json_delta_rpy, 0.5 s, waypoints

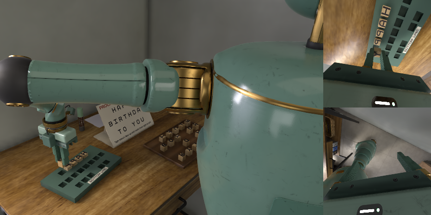R 272 -309 317, 0 0 -100, 0 -100 0, 110. L 185 605 72, 1 -1 -100, -39 -92 0, 19. Base. Camera -517 249 643, 89 6 -46, 8 -100 3

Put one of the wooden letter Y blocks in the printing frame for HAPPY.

{"right": {"position": {"x": 0.6, "y": -0.2, "z": -0.4}}, "left": {"position": {"x": -2.0, "y": 5.7, "z": -11.7}, "rotation": {"roll": 0.3, "pitch": 0.2, "yaw": -1.7}, "grip": 0.00}}
